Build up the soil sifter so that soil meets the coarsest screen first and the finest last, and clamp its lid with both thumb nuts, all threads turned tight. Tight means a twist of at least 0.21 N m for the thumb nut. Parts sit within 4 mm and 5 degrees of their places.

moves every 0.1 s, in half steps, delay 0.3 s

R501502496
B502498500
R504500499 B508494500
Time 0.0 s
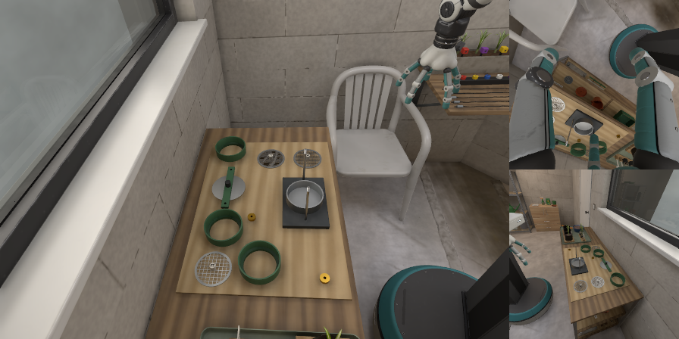C546 R635641468500600501464501407158t500410647i585472647m553573647r447573647l415472647e673510394

B516488500
B523482501
B528476501
B534471502
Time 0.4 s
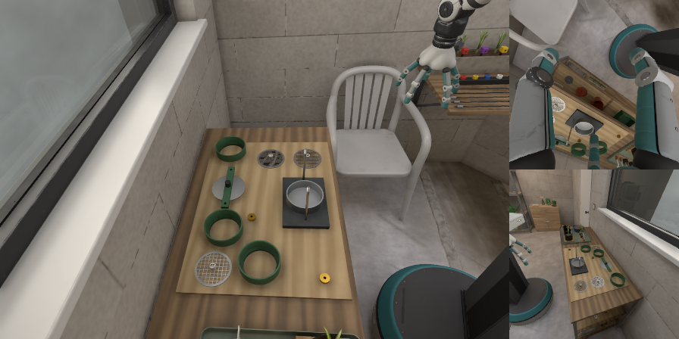C546 R633640471500600501464501407158t500410647i585472647m553573647r447573647l415472647e671510398

B539467502
B543463503
B545461503
B546459502
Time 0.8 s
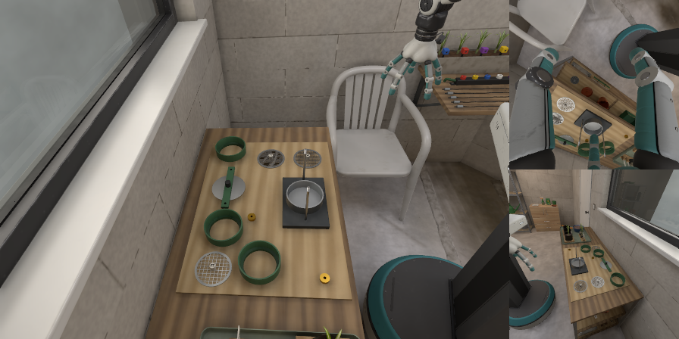C546 R623641487500600501464501407158t500410647i585472647m553573647r447573647l415472647e660510415

B548459502
B550459503
B549460503
B546462502
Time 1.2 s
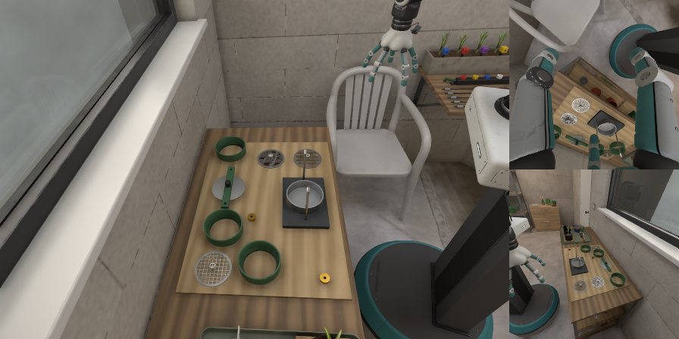C546 R610641511500600500465500406158t500410647i585472647m553573647r447573647l415472647e645512442

B541465502
B537469502
B531474501
B525479501
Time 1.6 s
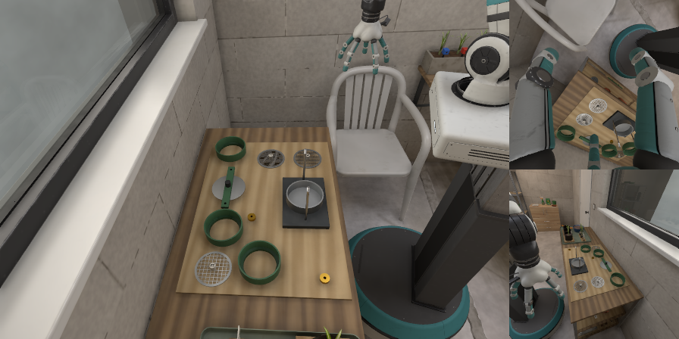C546 R596641533500600500466500406158t500410647i585472647m553573647r447573647l415472647e631512464

B519484501
B512490501
hold
hold
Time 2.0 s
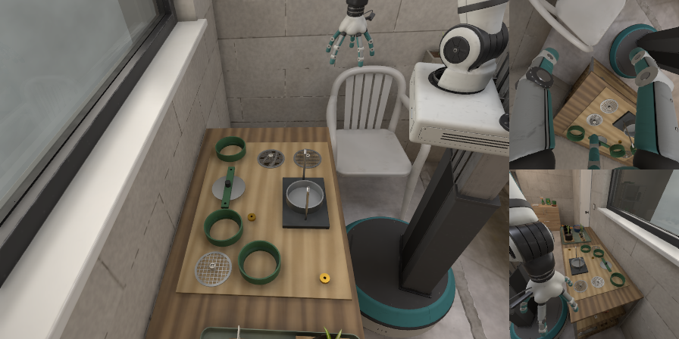C546 R588641546500600500466500406158t500410647i585472647m553573647r447573647l415472647e624512477

hold
hold
hold
hold
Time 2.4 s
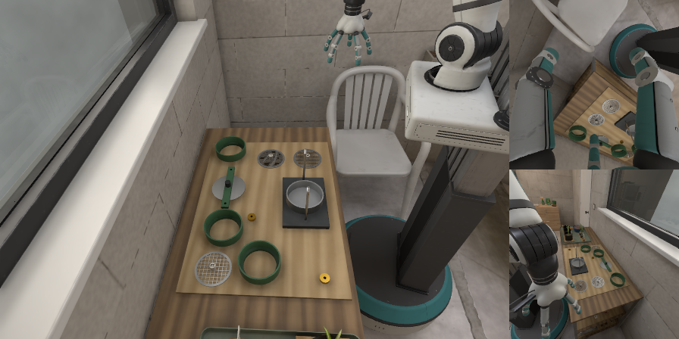C546 R588641547500600500466500406158t500410647i585472647m553573647r447573647l415472647e623512478

R503506499e500506500
R503518499e500518500
R503530499e500532500
R503540499e499540502
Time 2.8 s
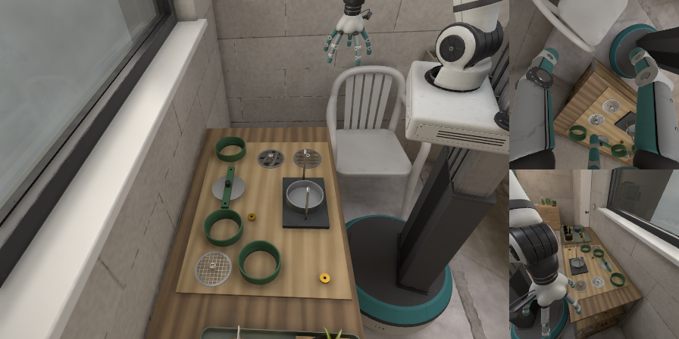C546 R587642547500600500466500406158t500410647i585472647m553573647r447573647l415472647e623512478

R503548499e499542504
R501548498e499542504
R501542498e499542502
R501538498e501540498
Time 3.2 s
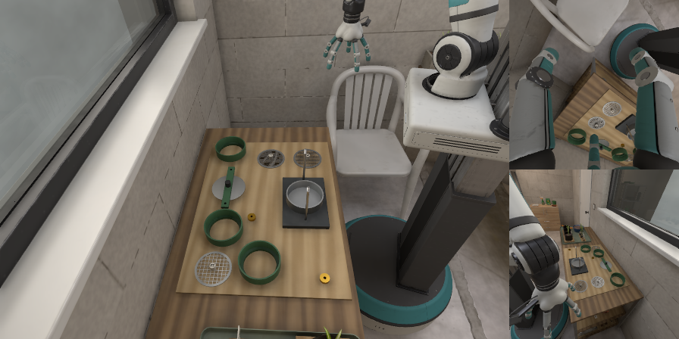C546 R587651547500600500466500406158t500410647i585472647m553573647r447573647l415472647e622521479

R503538499e501540498
R503538499e501540498
R502536501e501540498
R500538500e500540500
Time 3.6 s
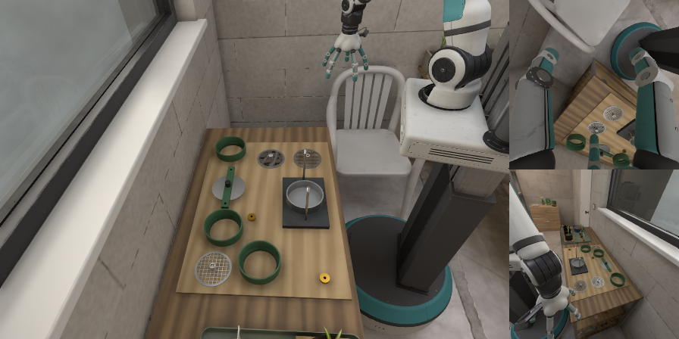C546 R587660547500600500466500406158t500410647i585472647m553573647r447573647l415472647e622530479

R501540498e500540500
R501538498e501540498
R503538499e501540498
R503534499e501540496
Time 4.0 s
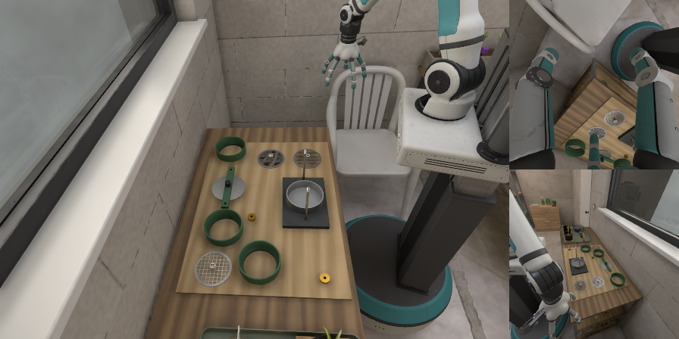C546 R587669547500600500466500406158t500410647i585472647m553573647r447573647l415472647e622539479

R503524499e504534493
R500510500e502520494
hold
hold
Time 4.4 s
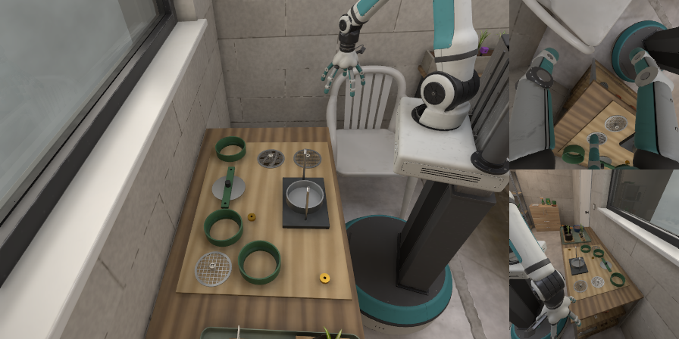C546 R587676547500600500466500406158t500410647i585472647m553573647r447573647l415472647e623547478

R503500499
hold
R501500498t500501500i499500500m499499500r501499500l501500500
R482502492500502500500t500504500i496501500m497496500r503496500l504501500
R457508483500506500500t500505500i496502500l504502500
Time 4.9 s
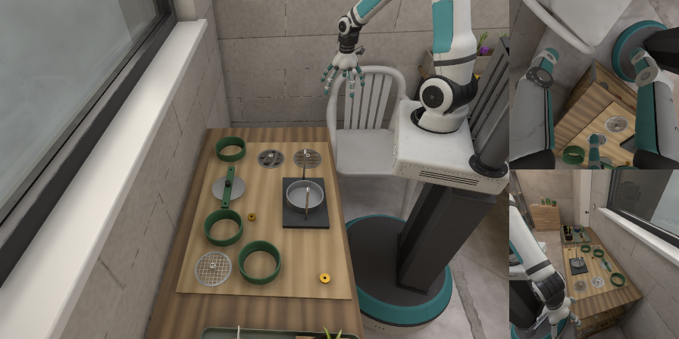C546 R587676547500600500466500406158t500410647i585472647m553573647r447573647l415472647e623548478

R434512476500510500500t500504500i496502500m498497500r502497500l504502500
R418516468500514500500t500503500i496501500m498497500r502497500l504501500
R409518465500514500500t500503500i497501500l503501500
R407518464499514502500t500504501i493502502m496494502r504494502l507502502
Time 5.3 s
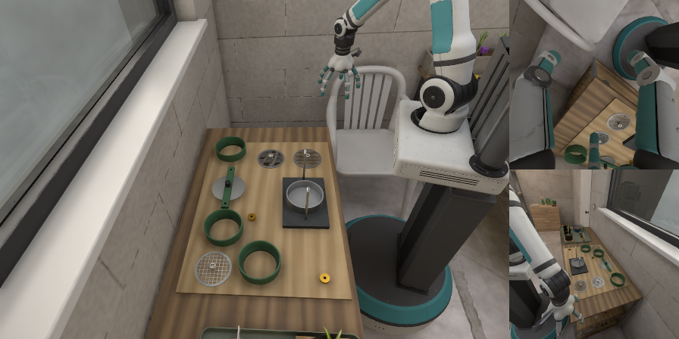C546 R579678544501600500462500407153t500415647i581474647m550568647r450568647l419474647e619549479

R407518464499514502500t500499500i501500500m500500499r500501500l499500500
R407518464499514502500t500500499i500500499m500500499r500500499l499500500
R405518463499514502500t500510502i485505502m491488502r509488502l515505502
R407516464499514502500t500500499i502499499m501501500r499501499l498499499
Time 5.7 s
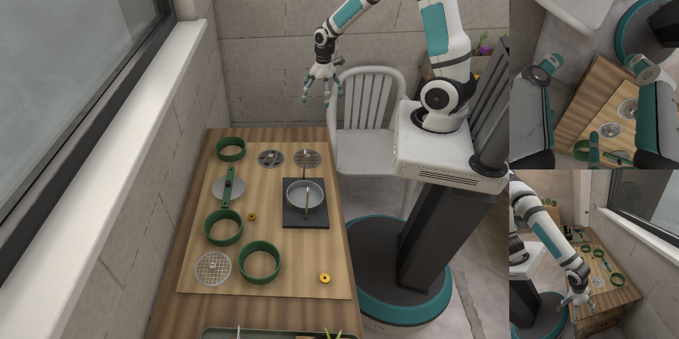C546 R558682536501600500452501412145t500418647i576475648m547564648r453564648l424475648e609552480

R407516464501514503500t500498499i504499499r498503499l497499498
R407518464501514503500
R407518464499514502500i503499499m502503499l497499499
R407518464499514502500
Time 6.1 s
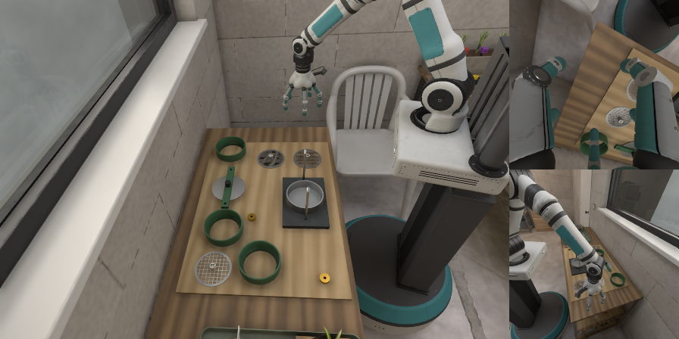C546 R537686528501600500443501418142t500420647i575476648m546563648r454563648l425476648e598557480

R407516464499516502500
R407516464500516500500
R407518464500514500500
R407518464499514502500
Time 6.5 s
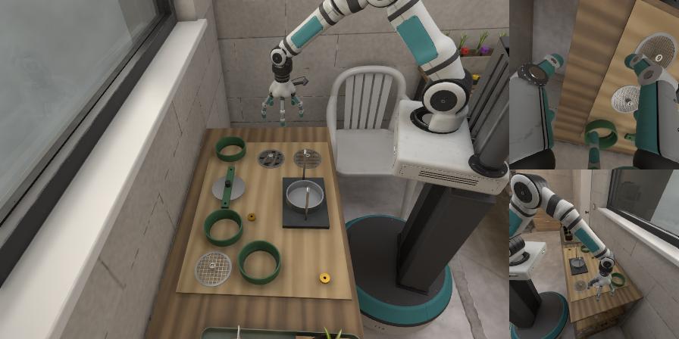C546 R516691520500600500434500425147t500419646i577475647m548566647r453565647l422475647e586565479

R408516467499514502500
R408516467499514502500
R407518464501514503500
R407518464501514503500
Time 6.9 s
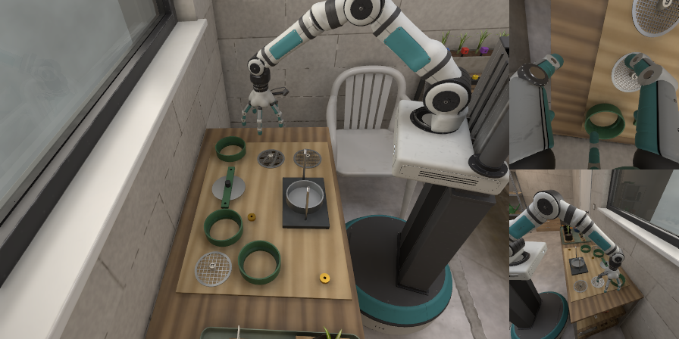C546 R495695512501600500426501433147t500419646i577475647m548566647r453566647l422475647e573577477

R412518468499514502500
R417518470499512502500
R432520475499510502500
R448522480499508502500
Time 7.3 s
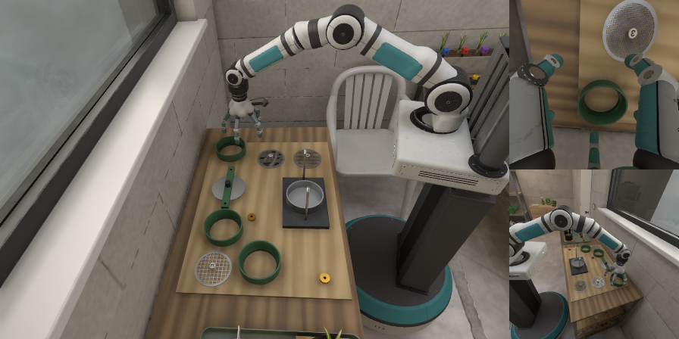C546 R474699504501600500419501441147t500419646i577475647m548566647r453566647l422475647e562593474

R470522490499506502500
R491522497
R502514501
hold
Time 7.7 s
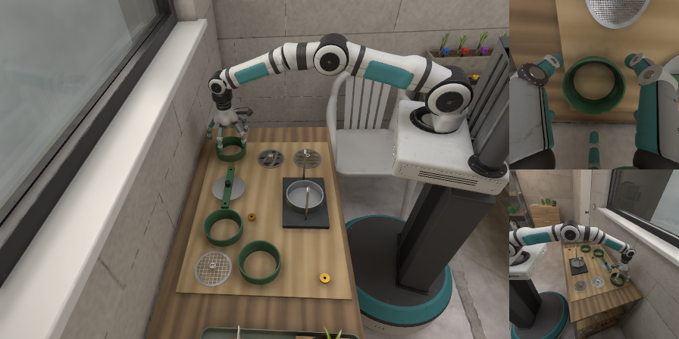C546 R462704499501600500416501446147t500419646i577475647m548566647r453566647l422475647e556610472

hold
hold
hold
R504496501
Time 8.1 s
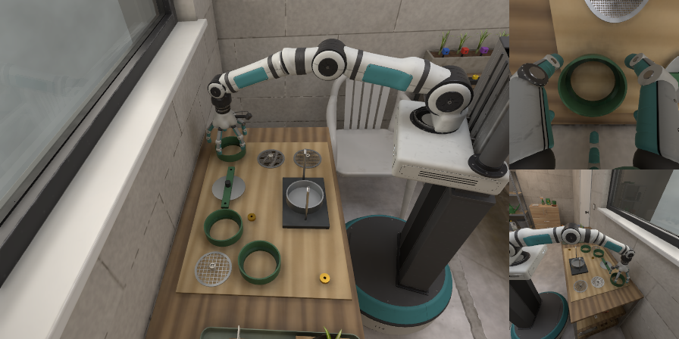C546 R462706499500600500416500447147t500419646i577475647m548566647r453566647l422475647e555611472

hold
R506496502
hold
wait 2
R506510502
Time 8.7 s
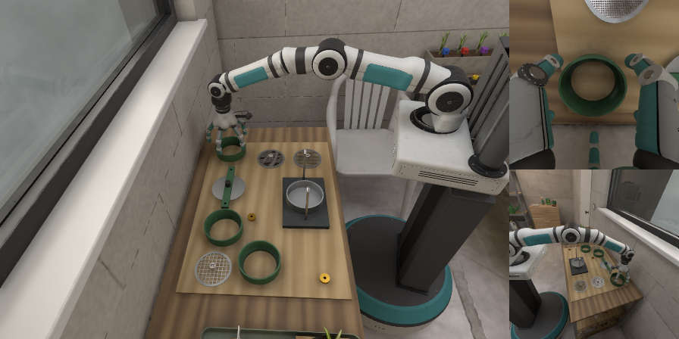C546 R463706499500600500416500446147t500419646i577475647m548566647r453566647l422475647e555610472

R509524505
R509536505
R505538504
R504528501
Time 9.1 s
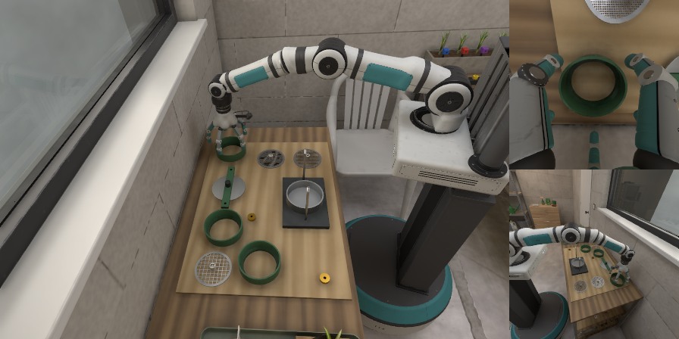C546 R463708499500600500416500446147t500419646i577475647m548566647r453566647l422475647e555611473

R502518501
R502506501
hold
hold
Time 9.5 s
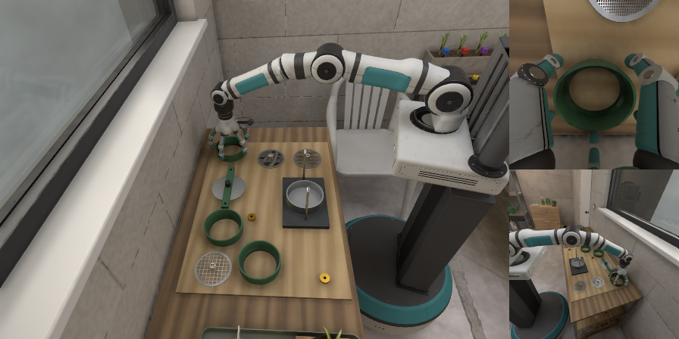C546 R463715500500600500416500446147t500419646i577475647m548566647r453566647l422475647e555615473

Rt500504500i499500500m499499500r501499500l502500500
Rt500507500i496501500m498497500r502496500l505501500
Ri496501500m498497500r502496500
Ri496501500m498497500r502496500l504502500
Ri496501500m498497500r503497500l504502500
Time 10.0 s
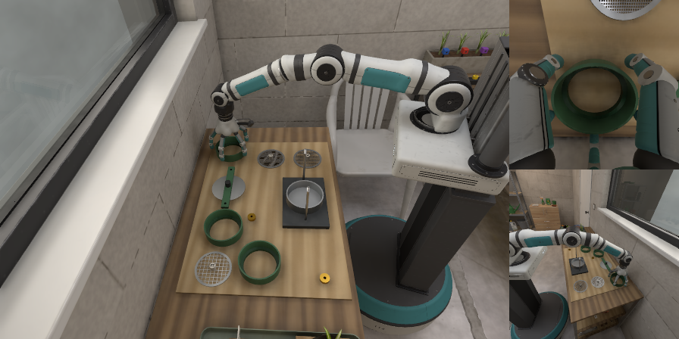C546 R463716500500600500416500446142t500422646i576475647m547565647r454564647l425475647e555616473

Ri496502500m498497500r503497500l504502500
Rt500501500i496502500m498497500r503496500l505501500
Rt500503500i496502500m498497500r503496500l505501500
Rt500503500i499500500m498497500r503496500l505501500
Rt500503500i500499500m498497500r499500500l500501500
Rt500499500i498501500m499499500r501499500l502501500
Rt500506501i487504501m494492501r507490501l511504501
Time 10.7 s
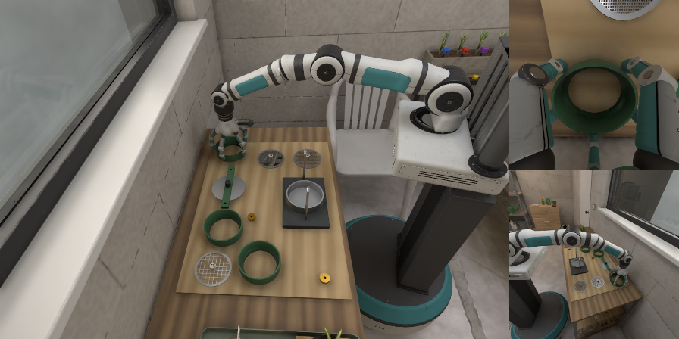C546 R463716500500600500416500446128t500428646i570477646m543559647r458558647l433478646e555616473

Rt500514501i478508500m487483500r514481500l522507500
Rt500518501i472509500m484478500r517477499l527509499
R504496499i473509499
R508484496t500517500
R511470491
R522458478
R538454464
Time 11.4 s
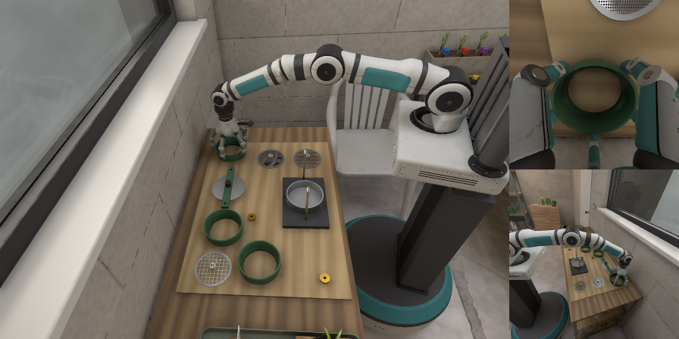C546 R464715499500600500416500446124t500429647i568478647m542557647r459556647l434478647e555614473

R551448450
R559446440
R562446437
R564448435
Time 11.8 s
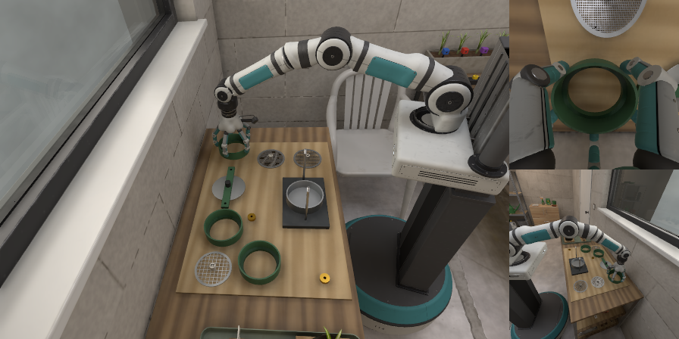C546 R471706492500600500416500446124t500430647i568478647m542557647r459556647l434478647e559596469

R564450435
R564450435
R564450435
R564450435
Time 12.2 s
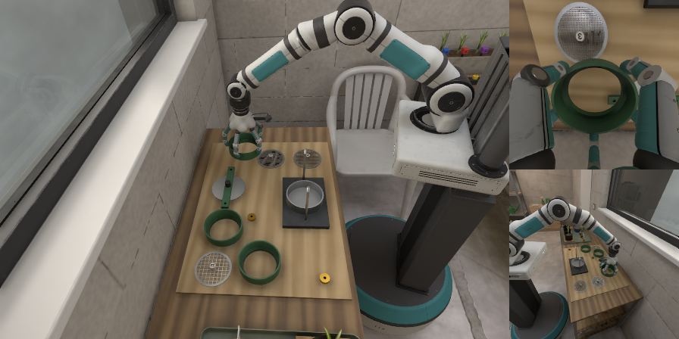C546 R484695478500600500416500446124t500430647i568478647m542557647r459556647l434478647e569576461

R562450435
R562450435
R564450435
R564450435i472508499l526508498
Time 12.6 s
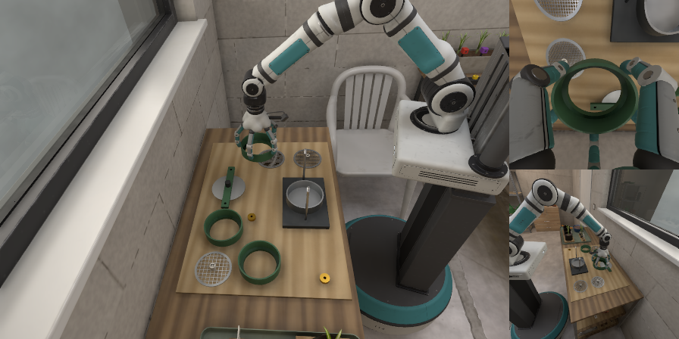C546 R498684463500600500415500447124t500430647i568478647m542557647r459556647l434478647e581562454

R564450435
R564450435
R562452435
R562456435
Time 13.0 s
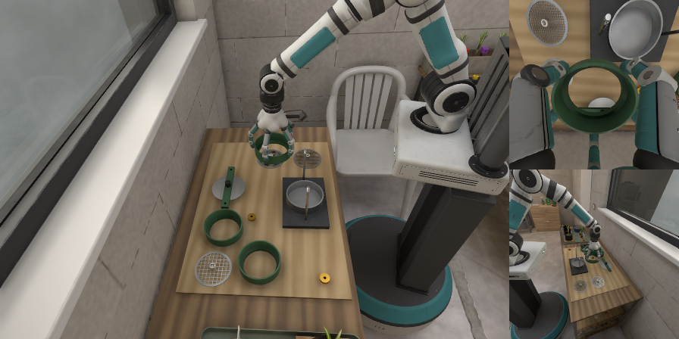C546 R512674449500600500416500446124t500430647i568478647m542557647r459556647l435478647e595552448

R567472432
R567494432
R555534445
R538570462
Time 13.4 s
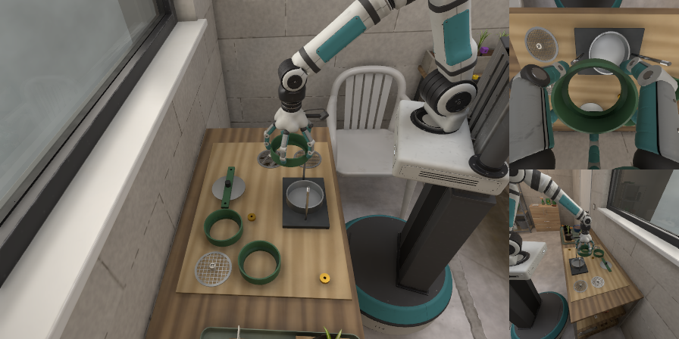C546 R526666434500600500416500447124t500430647i568478647m542557647r459556647l435478647e610546444

R521590482
R508594494
R503584499
R504572501i472507500
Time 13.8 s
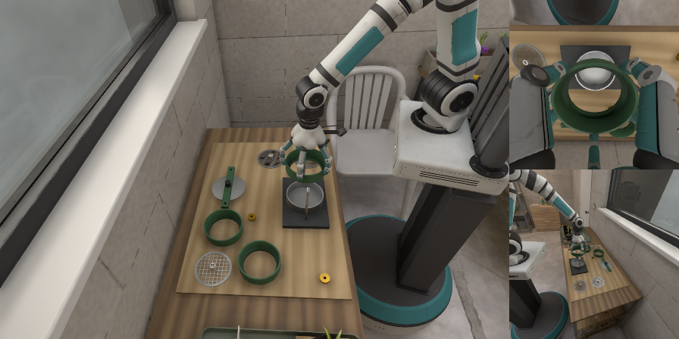C546 R535679425500600500415500447124t500430647i568478647m542557647r459556647l435478647e608547441

R504556501
R504540501
R502526501
R502516501
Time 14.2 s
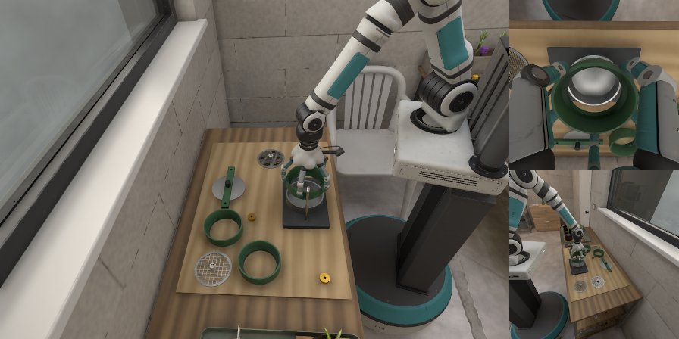C546 R535695425501600500416500447124t500430647i568478647m542557647r459556647l435478647e596552439

R502506501
hold
hold
R502498505
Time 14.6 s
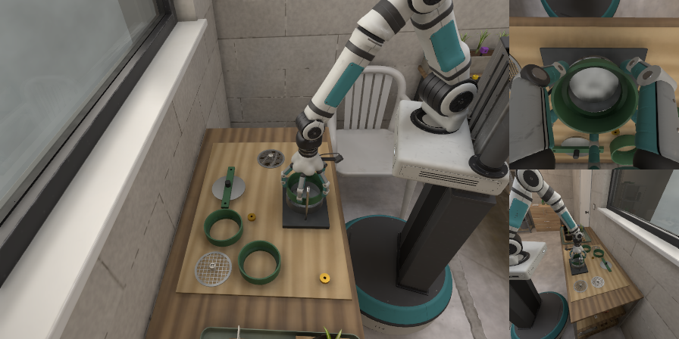C546 R535700425500600500416500446124t500430647i568478647m542557647r459556647l435478647e593554438

R501500504
R501508503
R501514503
R501512503i471507499m485478500r517479499l526509499
R502508501
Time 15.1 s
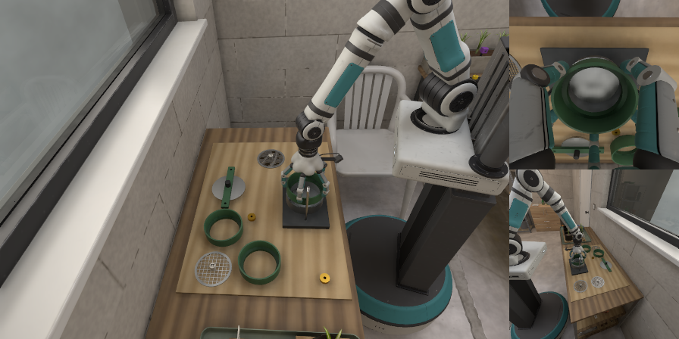C546 R535700425500600500416500446124t500430647i568478647m542557647r459556647l435478647e592555438

R504506501
R504506501
hold
hold
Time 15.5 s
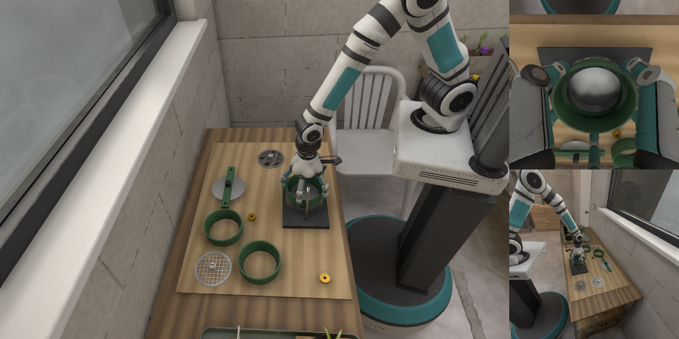C546 R535703425500600500416500446124t500430647i568478647m542557647r460556647l435478647e590556437

hold
Rt500508500i486503500m492489500r508489500l513504500
Rt500501500i500500501m500500501r500500501l500500501
R502496501t500499500i501500500m500501500r500501500l499500500
Rm500501500r500501500
Rt500499500r499500500l499500500
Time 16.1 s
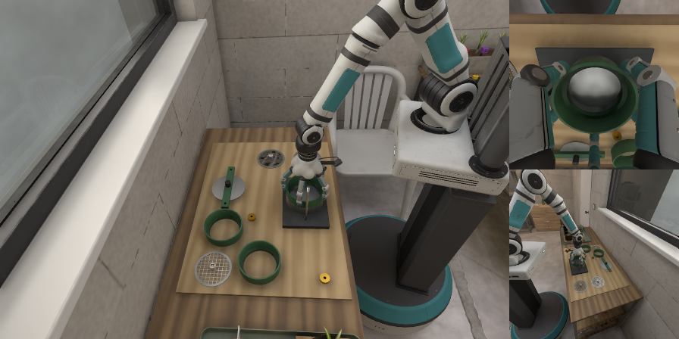C546 R535704425500600500416500446127t500428647i570477647m543558647r459557647l433478647e590556437

Ri500499500m501500500r499500500
R502494501t500495500i504498500m503503500r497504500l495498500
R502490501t500491500i509497500m505507500r495507500l492497500
R504482501t500491500i509497500m505508500r494508500l490497500
R504476501i505499500
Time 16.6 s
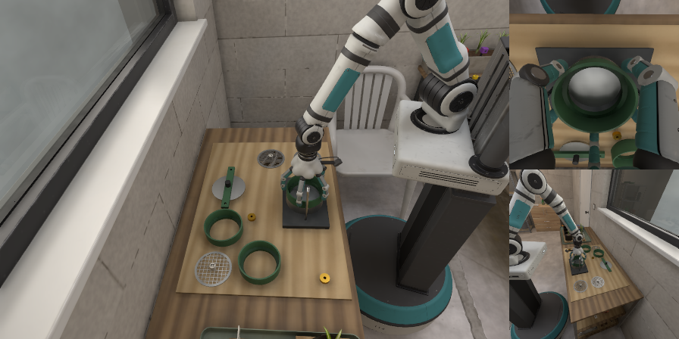C546 R535704425500600500416500446130t500427647i571477647m544559647r458558647l432478647e590556437

R503470503i500501500m500502500
R501470503i498501500
R502480501i499500500
hold
